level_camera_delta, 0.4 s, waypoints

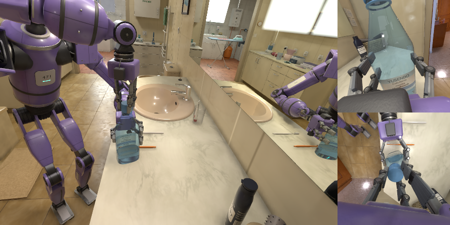R -137 314 601, 0 100 0, 100 0 -8, 30. L -129 468 590, 27 0 -96, -96 0 -27, 97. Camera 1413, 5 49 87, 100 -9 0

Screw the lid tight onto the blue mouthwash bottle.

R501501503500581500470 L500500499501500500490
